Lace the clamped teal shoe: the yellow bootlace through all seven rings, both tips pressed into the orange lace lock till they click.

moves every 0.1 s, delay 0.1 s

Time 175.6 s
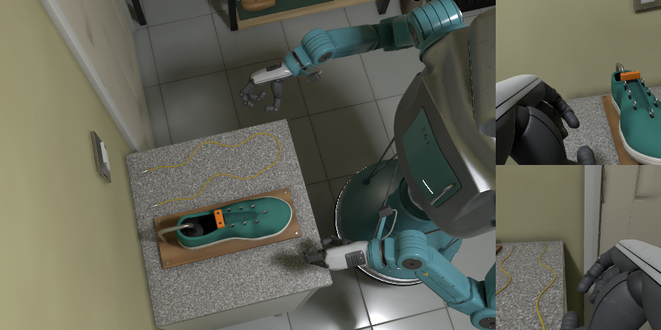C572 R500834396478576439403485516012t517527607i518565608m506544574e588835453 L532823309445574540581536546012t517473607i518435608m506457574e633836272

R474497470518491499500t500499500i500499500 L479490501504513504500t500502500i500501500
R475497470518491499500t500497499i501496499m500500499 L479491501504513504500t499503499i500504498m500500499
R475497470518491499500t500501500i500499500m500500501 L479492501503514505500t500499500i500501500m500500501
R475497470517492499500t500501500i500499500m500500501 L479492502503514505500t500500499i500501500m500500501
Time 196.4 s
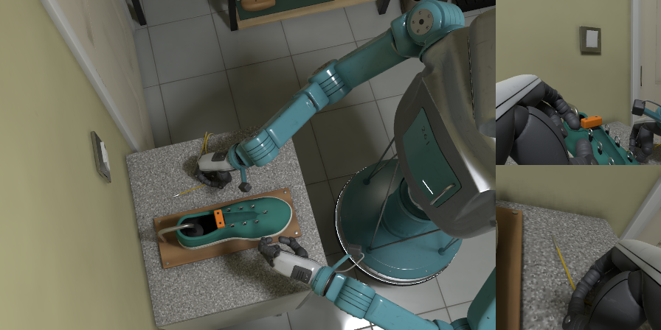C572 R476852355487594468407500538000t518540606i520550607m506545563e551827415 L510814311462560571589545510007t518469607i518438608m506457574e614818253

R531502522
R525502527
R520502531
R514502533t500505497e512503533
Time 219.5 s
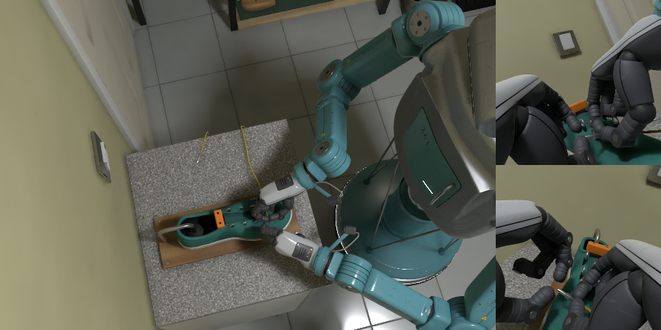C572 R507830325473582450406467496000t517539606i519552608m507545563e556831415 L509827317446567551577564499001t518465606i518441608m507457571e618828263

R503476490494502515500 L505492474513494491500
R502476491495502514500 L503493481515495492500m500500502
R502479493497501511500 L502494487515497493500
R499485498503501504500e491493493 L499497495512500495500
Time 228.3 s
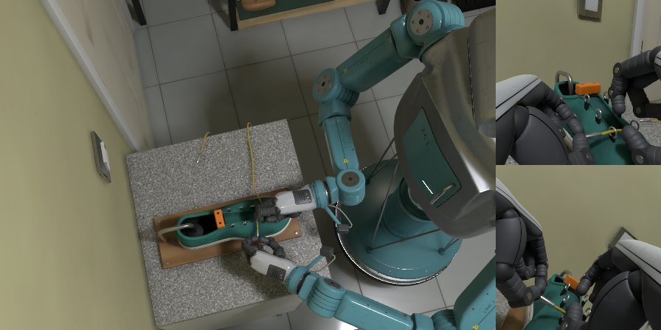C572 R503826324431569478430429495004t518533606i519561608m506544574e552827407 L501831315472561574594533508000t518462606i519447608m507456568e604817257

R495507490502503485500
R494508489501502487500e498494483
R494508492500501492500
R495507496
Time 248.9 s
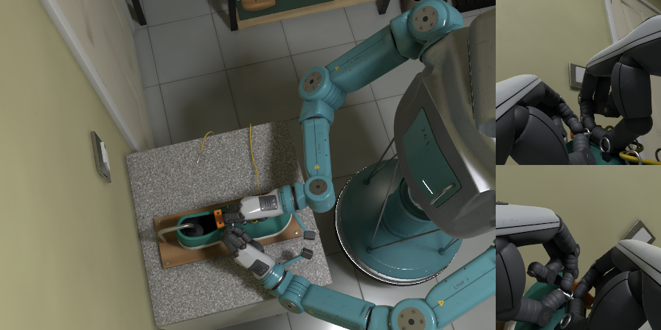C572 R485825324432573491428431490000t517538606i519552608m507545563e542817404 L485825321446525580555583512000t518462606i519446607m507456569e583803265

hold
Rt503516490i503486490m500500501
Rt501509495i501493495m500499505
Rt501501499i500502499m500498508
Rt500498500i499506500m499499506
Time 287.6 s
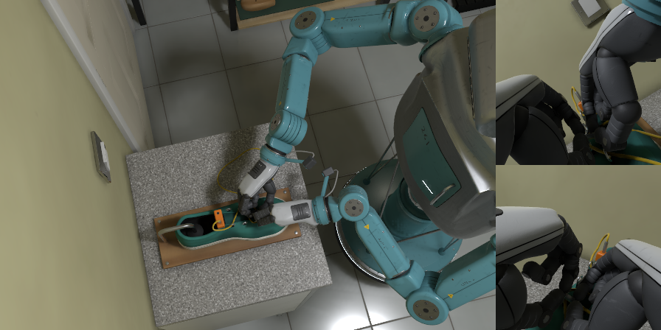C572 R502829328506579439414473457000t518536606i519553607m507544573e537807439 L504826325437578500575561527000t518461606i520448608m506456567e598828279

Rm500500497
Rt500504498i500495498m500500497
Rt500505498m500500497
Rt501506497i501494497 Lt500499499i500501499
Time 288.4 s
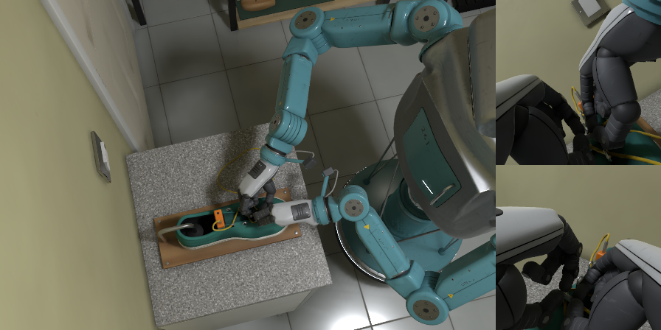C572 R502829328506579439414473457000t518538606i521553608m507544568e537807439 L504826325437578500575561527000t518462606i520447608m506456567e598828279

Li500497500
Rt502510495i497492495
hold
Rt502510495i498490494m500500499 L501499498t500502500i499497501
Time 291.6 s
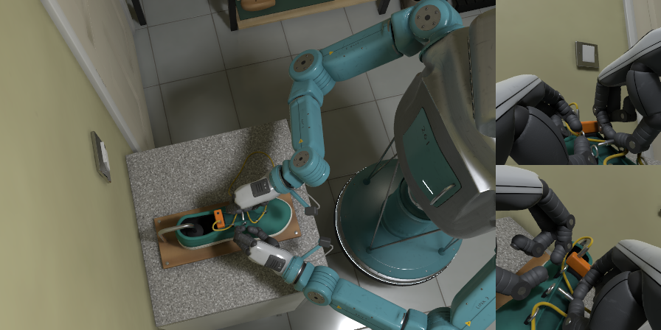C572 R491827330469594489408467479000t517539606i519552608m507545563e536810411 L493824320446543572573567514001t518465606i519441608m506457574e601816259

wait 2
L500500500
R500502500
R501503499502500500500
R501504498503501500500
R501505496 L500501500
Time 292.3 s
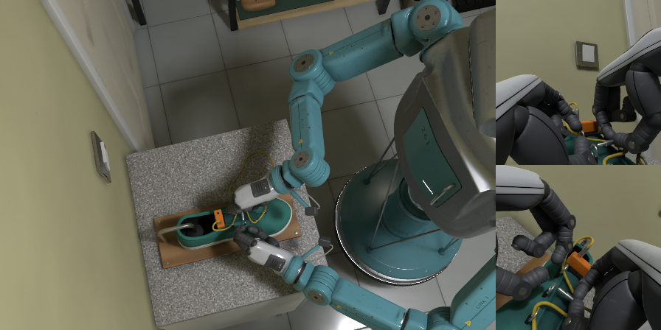C572 R491827330468594491408467478000t517539606i519553608m507545563e536810410 L493824320446543572573567514001t518465606i519441608m506457574e601816259

R501505495501501501500 L499503501499500500500
R501503497499500502500 L499505502498500500500
R501501497497500503500 L499505502498500500500
R501501497495499504500 L499506502498501500500
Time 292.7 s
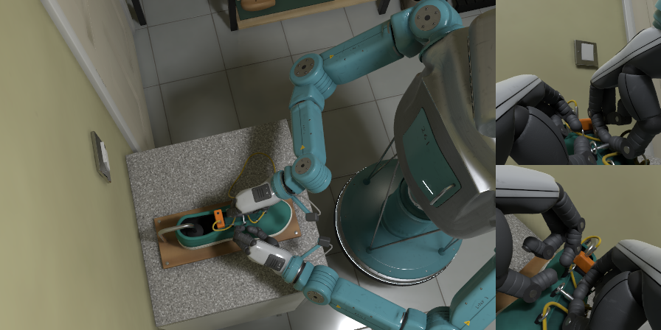C572 R492828329467594491409466479000t517539606i519552609m507545563e537811409 L493825320446544571573568513001t518465606i519441608m506457574e601816259

R501501496494499505500 L499506502
R501501495493500505500 L500505502
R501501495494500505500 L500504502
R502501496495500504500 L500502501
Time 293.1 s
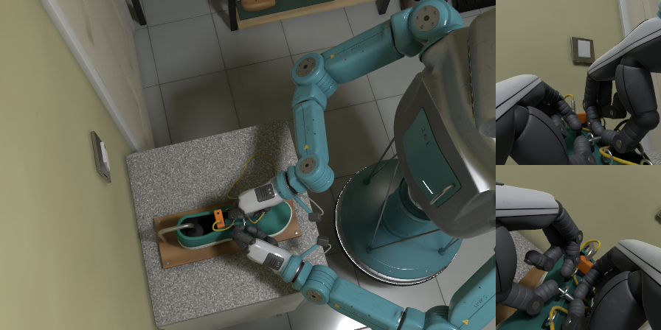C572 R492829326461590483411458482000t517539606i519552609m507545563e538814411 L493827321446545571573568511001t518465606i519441608m506457574e600816260

R501500497497500503500 L500501501
hold
hold
hold
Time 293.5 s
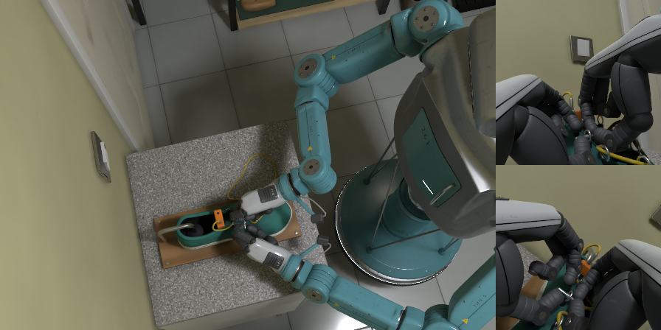C572 R492829325457588480413454483000t517539606i519552609m507545563e539815411 L493828321446545571573568512001t518465606i519441608m506457574e600817260

Lt500498500i500504500
Lt500496500i500505500
Li500506500
Li501505499
Lt500502499i500501499
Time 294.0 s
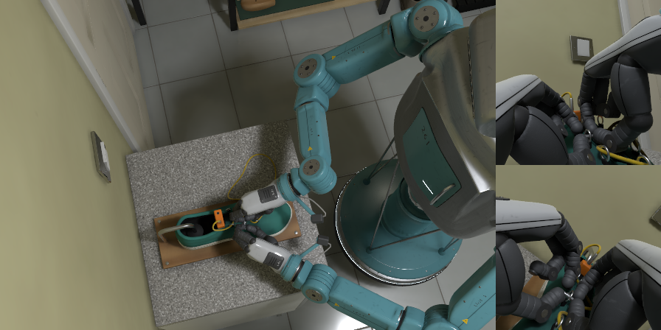C572 R492829325457588480413454483000t517539606i519552608m507545563e539815411 L493828321446545571573568511000t518462607i519446609m506457574e600817260

Lt500500498i500502498m500500498
Lm500500497
Lt501496499i501504499m500500497
Lm500500497
Li501503498m500500497
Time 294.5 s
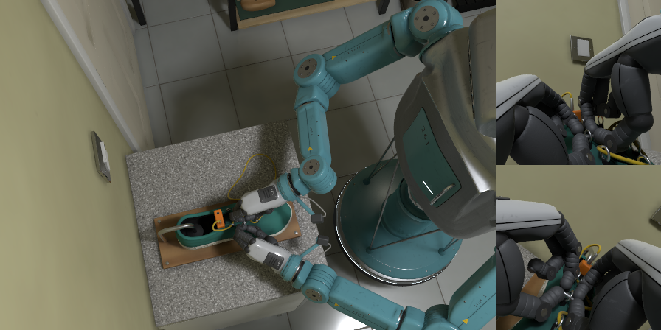C572 R492829325457588480413454483000t517539606i519552609m507545563e539815411 L493828321446545571573568512000t518462606i519448608m506457570e600817260

Lt500496498i500504498m500500497
Rt503518489 Lm500500497
Rt502513492i502488491m500500503 Lm500500497
Rt501504497i500498496m500500506 Lt501495498m500500497
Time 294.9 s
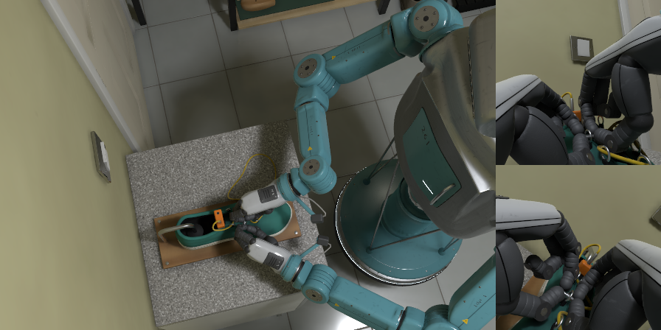C572 R492829325457588480413454483000t517539606i519552609m507545564e539815411 L493828321446545571573568512000t518462606i519448608m506456567e600817260

Rt501499500i499504499m499499510 Lm500500497
Rt501498500i499505500 Lm500499498
Rm500499504
Rt500498500m500500502
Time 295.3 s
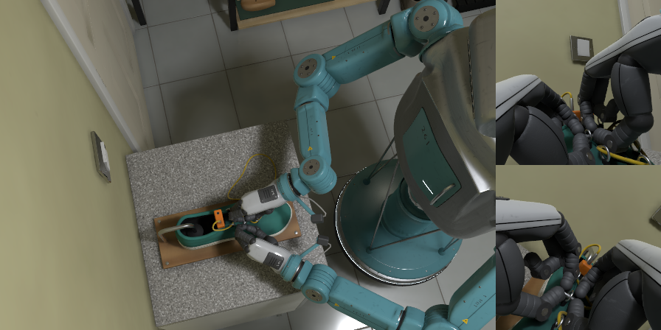C572 R492829325457588480413454483000t518537606i519557608m506543573e539815411 L493828321446545571573568511000t518462606i519448608m506456564e600817260

R501500501 L500500499501499500500i501505497m500499499
R502499502 L500501497502499500500
R503497504i500499500 L501501494503500501500
R503493505499500499500t500497501i500502500 L502501491504500501500i501505496
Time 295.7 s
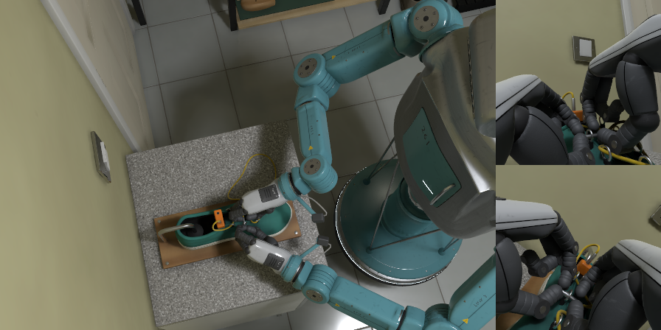C572 R493828326457588480413454483000t518536606i518558608m506543574e539815412 L493828320446543572572568514000t518462606i519448608m506455563e601817260

R502490504496499497500t500497500 L502501491504500501500
R502489502493498495500t500498500 L502501492502499501500
R501491500491497492500 L502499492496499501500
R500493498490497490500 L503496491490498501500
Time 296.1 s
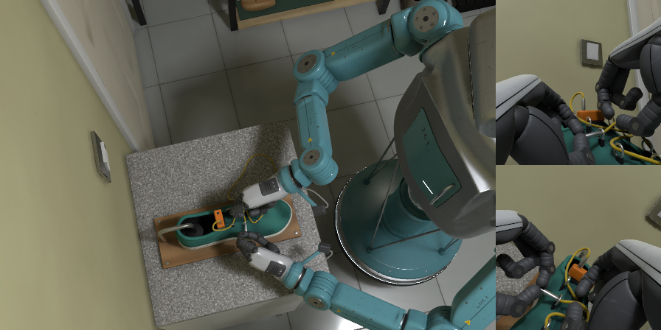C572 R494824327464589471410459485003t518534606i518560608m506543574e539815414 L494828317444542572571569515000t518462606i519448608m506455563e602817259

R500495496490497491500e499499506 L502493492485497502500
R499497495492497493500 L502493495484496502500
R499498496494498495500 L501494497486497501500
R499500497496499496500 L501497498490498500500
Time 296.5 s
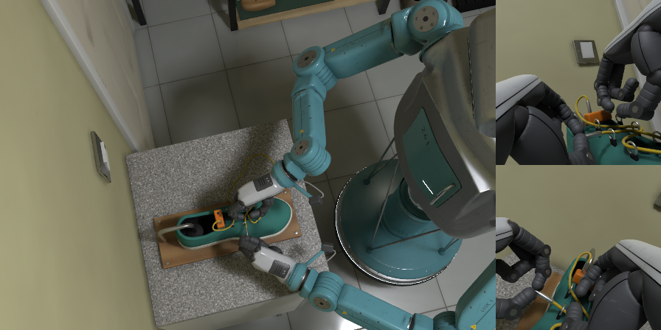C572 R494822325476588459407467485003t518534606i518560608m506543574e539815416 L494826314440554559569572504000t518462606i519448608m506455563e604816256

L501498499495499500500
hold
L500500500
L500500500500500500500
R500500499499500501500
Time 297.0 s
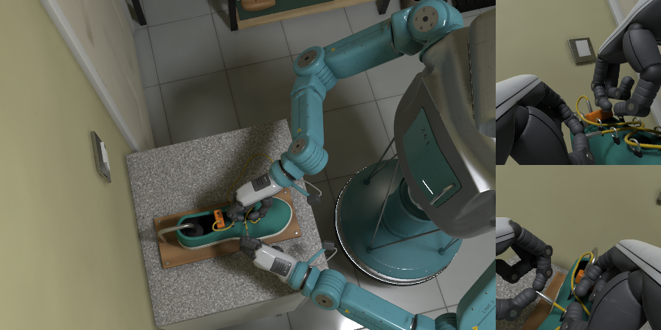C572 R494823324477588458406469486003t518534606i518560608m506543574e539815416 L494825313440557556569572501000t518462606i519448608m506455563e605815256

R501501498499502503500
R502502496499503507500
R503503493499505511500
R503505490499506513500
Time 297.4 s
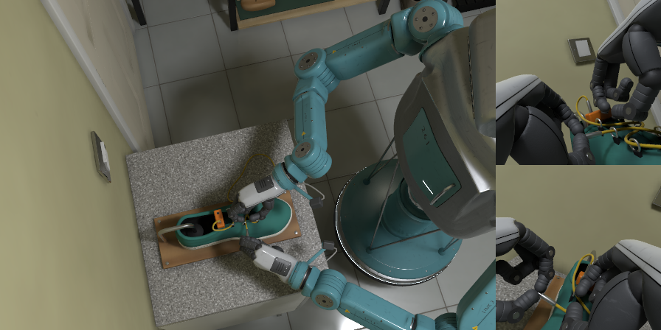C572 R494823322468585458409460490003t518534606i518560608m506543574e541817415 L495826313440557556569572501000t518462606i519448608m506455563e605816256

R503507489498506513500
R502508489498505512500
R500507491
R498506494500501503500
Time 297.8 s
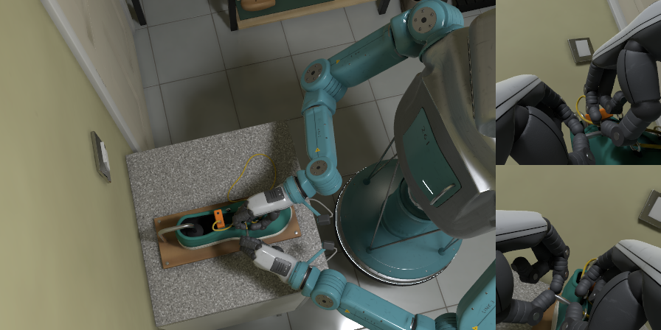C572 R495826318452577459416446497003t518534606i518560608m506543574e545821410 L495826313440557556569572501000t518462606i519448608m506455563e605816256

R497505497
R498503498
hold
hold
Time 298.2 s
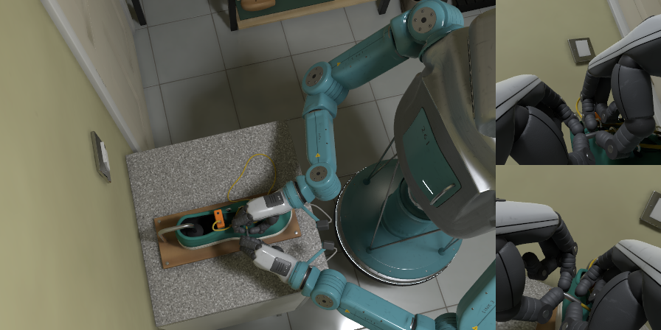C572 R494827317451577459416445497003t518534606i518560608m506543574e545821409 L495826313440557556569572501000t518462606i519448608m506455563e605816256

Rt500503500i500496500
Rt500505500i500495500
Ri500495500
Rt500501500i501494499
Rt500498500i500499499
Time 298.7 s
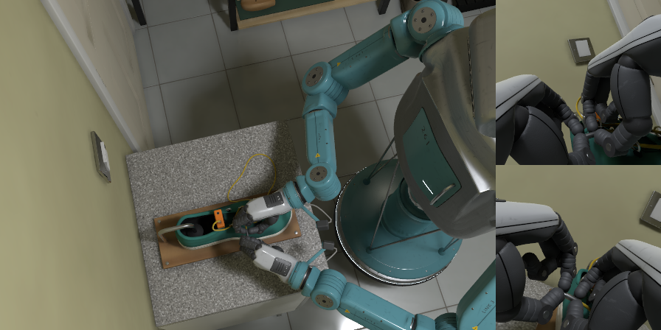C572 R494827317451577459416446497000t517537607i519555609m506543574e545821409 L495826313440557556569572501000t518462606i519448608m506455563e605816256

Rt501502497i501497497m500500498
R500501500t501506496i501495496m500500497
Rt501507496i501494496m500500497
Rt501507497i501494497m500500497
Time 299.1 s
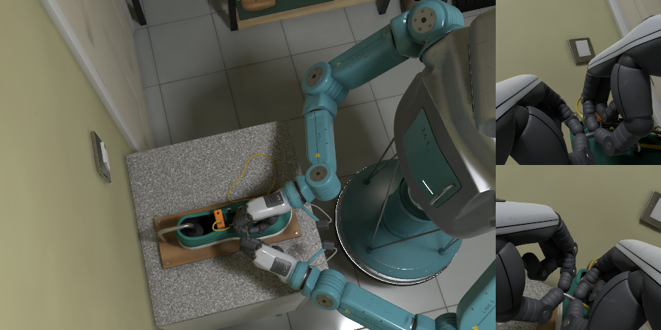C572 R494827317451577459416446497000t518538605i519553607m506543572e545821409 L495826313440557556569572501000t518462606i519448608m506455563e605816256

Rm500500497
Rm500500497
Ri501493497m500500497
Rt500507497m500500497
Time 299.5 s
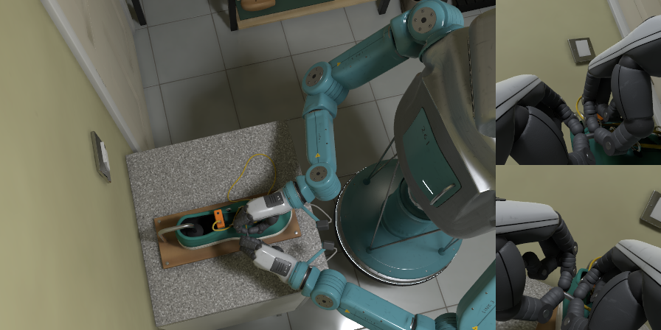C572 R494827317451577459416446497000t518538605i519553607m506544568e545821409 L495826313440557556569572501000t518462606i519448608m506455563e605816256

Rt501510495i502491495m500500497 Lt500496498i501503498
Rt502515491i503487491m500500497 Lt500499499i500501499
Rt502516490i503486490m500501498 Lt500501500i500499500
Rt502516490i503485489m500501498 Lt500502500i500498500
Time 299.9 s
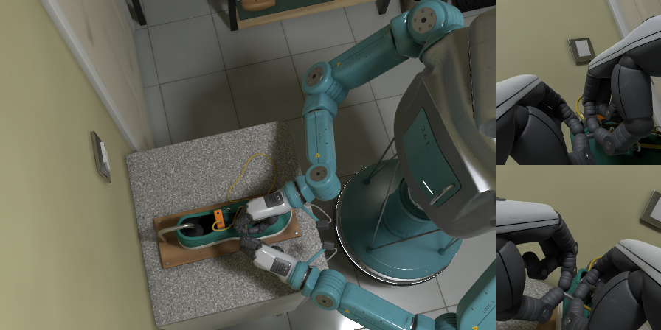C572 R494827317451577459416446497000t518539605i519552607m506544564e545821409 L495825313440557556569572501000t518462606i519448608m506455563e605816256

Lt500503500i500498500
Rt502516490m500501499
L500500499t500503500i499495500m500501503
L501499495t500501500m500501506
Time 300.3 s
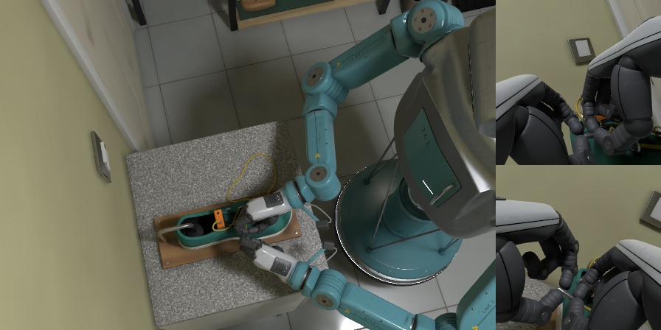C572 R494827317451577459416446497000t518539606i520552607m506545563e545821409 L495826313440557556569572501000t518465606i519445608m506455563e605816256

R500498499 L503496488
R501493497499499500500e496496499 L506490477501499498500t500499500
R502485494497499500500e495494497 L508483467503499496500m500500502
R502475491496498500500 L508477462504498493500m500500502
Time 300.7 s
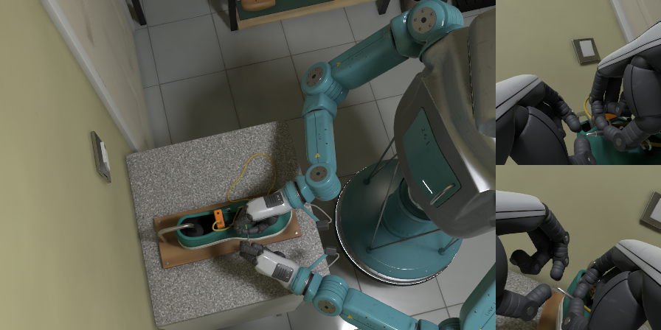C572 R494825316452577458416446497000t518539606i520552607m506545563e544820408 L496823306440557556570571502002t518465606i518441608m506456568e608809249

R503467488495497500500 L509474462506497491500m500500502
R504463486494497500500 L509473463507496490500m500500502
R504460485493497501500e493488486 L508473464507496489500m500500502
R504460485493498501500e492486485 L507472466507496489500m500500502
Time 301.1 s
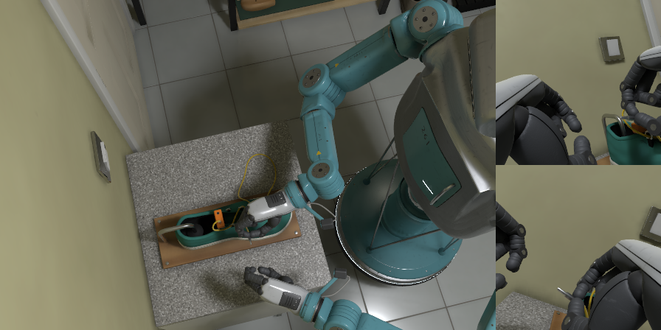C572 R495811311453573450416445498000t518539606i520552607m506545563e541816403 L500812291445560559579561512001t518465606i518441608m506456571e612791237

R502464490493500500500 L506476470506496491500m500500502
R500479505496505499500 L503488484503497495500m500500502
R497493523500511499500 L499500500499497498500
R494503538504515500500 L496507511497496501500m500500501
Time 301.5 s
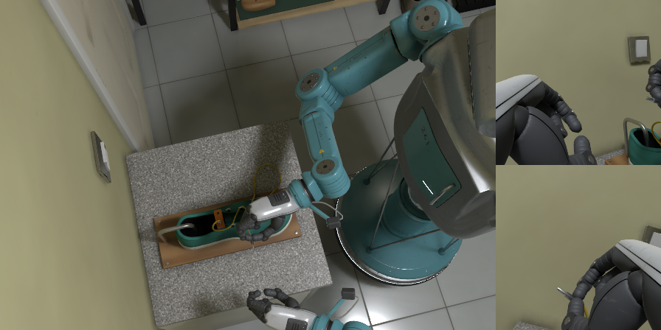C572 R496799310451569447416446505000t518539606i520552607m506545563e540813400 L502805281448561560584551520001t518465606i518441608m506456573e614781234

R491507547506517500500e499504516 L493509516495494503500
R489512549508517502500e498504520 L490510521494492503500
R488519547509516504500e500505523 L487510528493490504500
R487531540510513505500e504510525 L482509538491488505500
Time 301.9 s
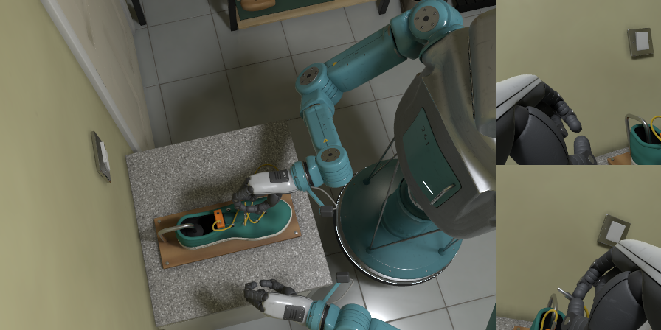C572 R492803329440572466420443520000t518539606i520552607m506545563e540816408 L499809288442564550580555523001t518465606i518441608m507456574e611800242

R486538531509508506500e506511525 L479507544491487506500e471546545
R487536520508503506500e505509523 L481506542493490505500
R488527511506497506500 L486506535495493503500
R490518503504490506500 L492506525
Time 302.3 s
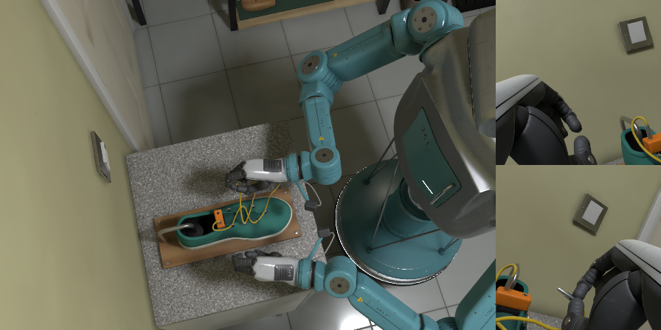C572 R486817342431570480427434519000t518539606i520552607m506545563e542819418 L490812305431564533572563529001t518465606i518441608m507456574e600815258

R491511500502485507500 L496505518
R493507499502482507500 L497504512
R494505499502481507500 L498504509
R495504499502481506500e497488530 L499504507
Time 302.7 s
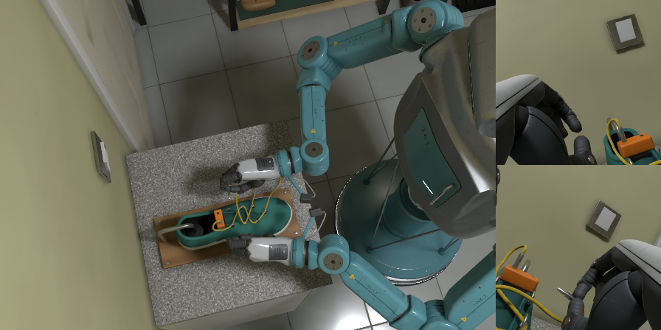C572 R482821341430564468432426501000t518539606i520552607m506545563e542817431 L488814311430564531571564529001t518465606i518441608m507456574e598818264

R495503499501481506500e497487527 L499504507
R495503498501482507500e498488523 L499503507
R495503497501482507500 L498504508
R496503496501484505500 L497505511
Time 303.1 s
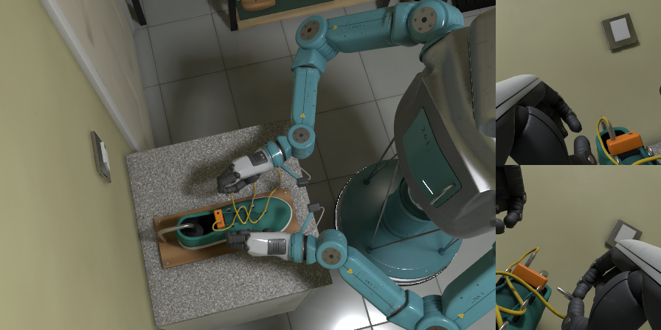C572 R480822340435558451442420482000t518539606i520552607m506545563e541813440 L488815315430564531571564529001t518465606i518441608m507456574e597819266

R497503496501488504500 L497507514
R498503496 L497506516
R499503495500498501500 L496506516
R500502495 L496506517
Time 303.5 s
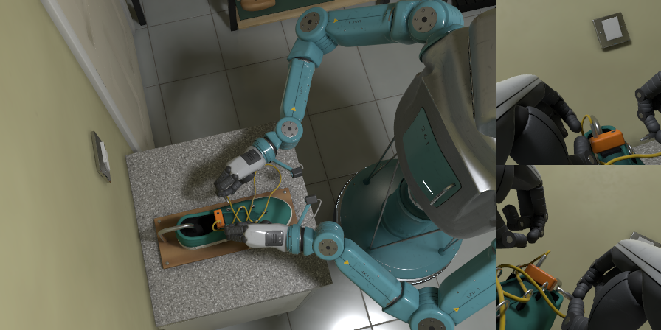C572 R479824338439556443449418474000t518539606i520552607m506545563e541812441 L487818321430564531571564529001t518465606i518441608m507456574e595822272

R500502497 L497507516
R500501498 L497505512
R500500498 L498503508e496501505
L499501504e497499501
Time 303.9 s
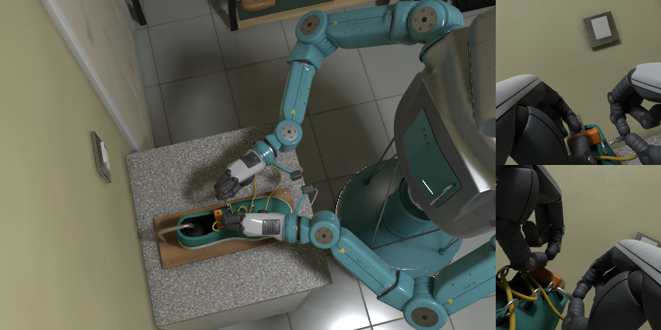C572 R479824337439555443450418474000t518539606i520552607m506545563e541813440 L485820326430564531571564529001t518465606i518441608m507456574e594823277

hold
R500500500
hold
hold
hold
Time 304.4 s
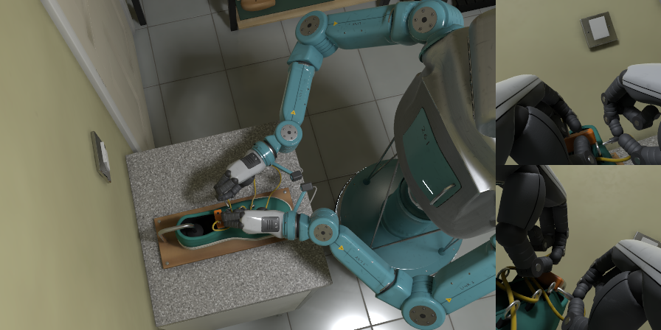C572 R479824336439555443449418474000t518539606i520552607m506545563e541813440 L485820327430564531571564529001t518465606i518441608m507456574e593823276

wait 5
R500501499
R501501497
R502501496500501499500 L500502501
R502501496 L499504501
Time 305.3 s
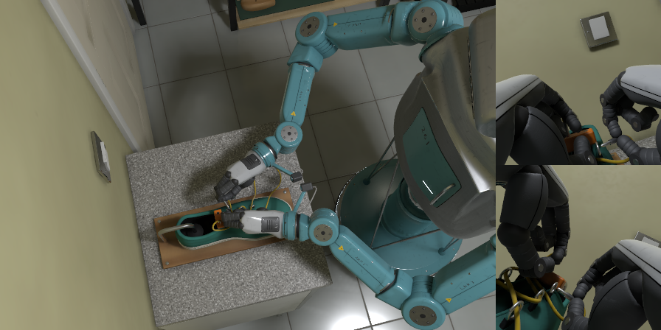C572 R480825335439556443449418474000t518539606i520552607m506545563e541813439 L485821327430564531571564529001t518465606i518441608m507456574e593823277

R502501496499500499500 L499505501
R501501497497500499500 L499506501
R502501497496500498500 L499507501
R503500496496500497500 L499506502
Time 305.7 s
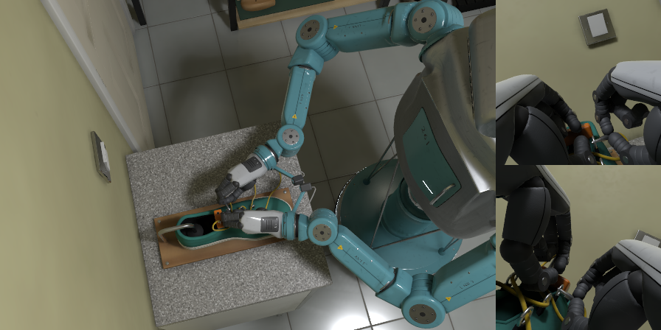C572 R480825334440555441447418477000t518538606i520552607m506545563e542815438 L485823328430564531571564529001t518465606i518441608m507456574e594824278

R503500495495500498500 L499505502
R503500495495500498500 L499503501
R502500496497500498500 L499502501
R501499497498500499500
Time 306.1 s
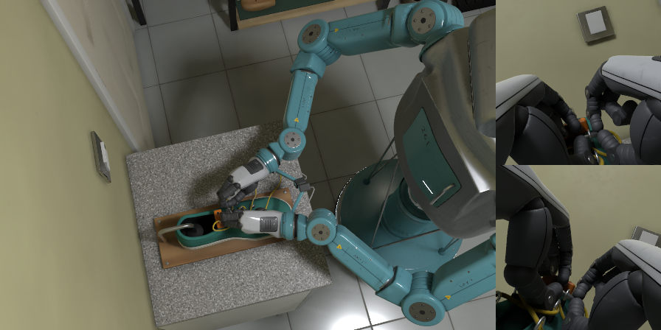C572 R482825332442553438444419482000t518538606i520552607m506545563e543817436 L484824328430564531571564529001t518465606i518441608m507456574e594825279

hold
L500501500
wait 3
Li500502500
Lt500497500i501505500
hold
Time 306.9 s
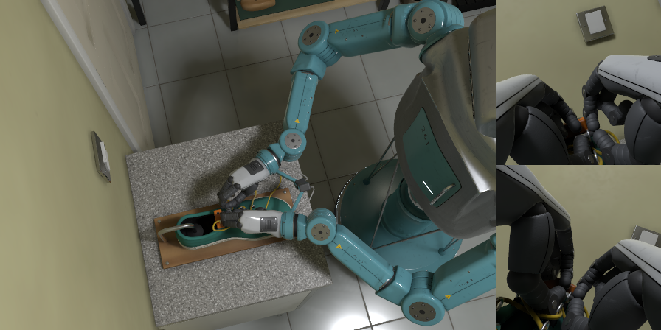C572 R482825331442553438444419483000t518538606i520552607m506545563e543817436 L484825328430564531571564529000t518464606i518443608m507456574e594825279

Lt500497500i501505500
Lt499502501i500505500
Li500502500
Lt500498499i500502498
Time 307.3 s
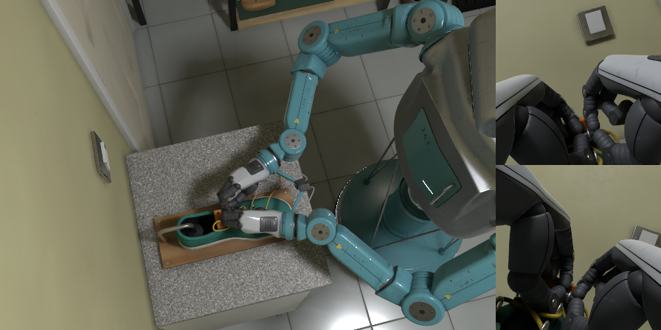C572 R482825331442553438444419483000t518538606i520552607m506545563e543817436 L484825328430564531571564529000t518464607i519447609m507456574e594825279

Lt500494497i501504497m500500497
Li501505497
R500500500 Lm500500497
Lm500500497
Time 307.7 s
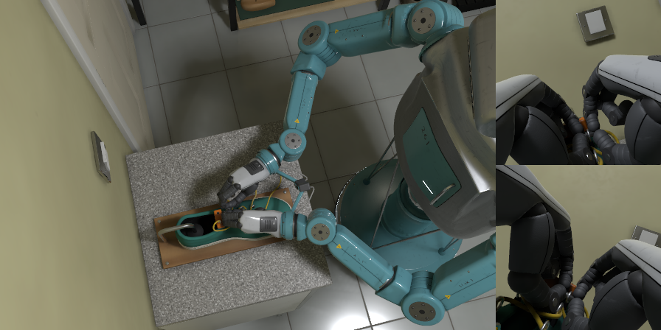C572 R482825331442553438444419483000t518538606i520552607m506545563e543817436 L484825328430564531571564529000t518462606i519447608m507456571e594825279

Lm500500497
Lm500500497
hold
Lm500500497
hold
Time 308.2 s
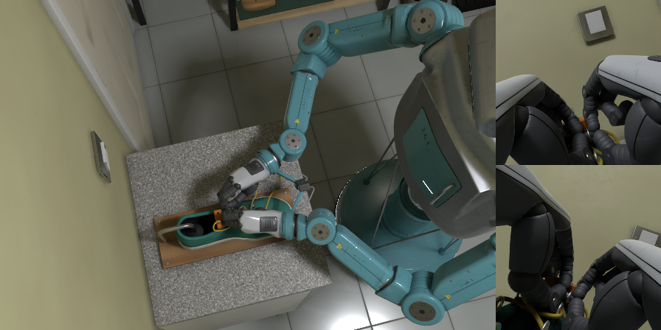C572 R482825331442553438444419483000t518538606i520552607m506545563e543817436 L484825328430564531571564529000t518462606i519447608m507456567e594825279

Lm500500497
hold
hold
Lm500499499
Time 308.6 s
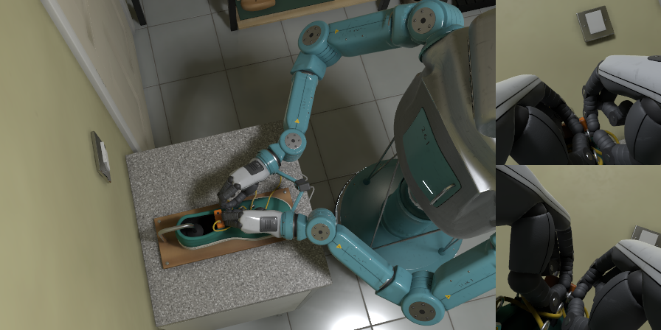C572 R482825331442553438444419483000t518538606i520552607m506545563e543817436 L484825328430564531571564529000t518462606i519447608m507455563e594825279

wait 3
Rt502517490i503484489
Rt502514491i502487491m500499501
Rt501507496i501495496m500499505
R500500500t501500500i499503500m500497508
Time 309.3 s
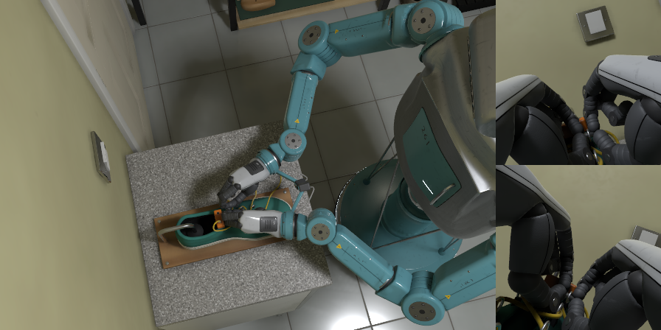C572 R482825331442553438444419483000t518538606i520552608m506544564e543817436 L484825328430564531571564529000t518462606i519447608m507455563e594825279

Rt500498501i499505501m500500507
Ri499505501m500500503
Rm500500502 Li501504497
R500500500i500501500m500500502
